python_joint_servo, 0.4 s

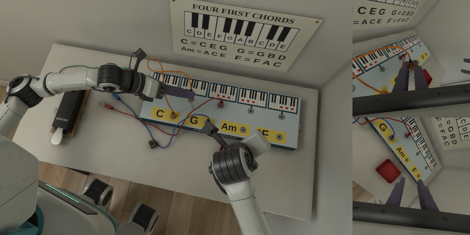R joints 101 70 -70 115 -101 100 -17, 483 -373 256, 48 -15 -87, 72 -50 48, 35. L joints 74 15 -66 89 -114 51 62, 574 -148 194, 40 -74 -54, -30 -66 69, 14. Torso joints 256. Base. Camera 246 -295 994, 28 18 -94, 45 -89 -3
right.servo_j([1.755, 1.228, -1.229, 2.009, -1.759, 1.751, -0.301])
right.gripper.move(0.035)
left.servo_j([1.288, 0.256, -1.152, 1.550, -1.989, 0.898, 1.089])
left.gripper.move(0.014)
torso.move(0.256)
base.move(0.000, 0.000, 0.000)

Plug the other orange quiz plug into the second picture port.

left.servo_j([1.245, 0.300, -1.215, 1.487, -1.930, 0.642, 0.469])
left.gripper.move(0.000)
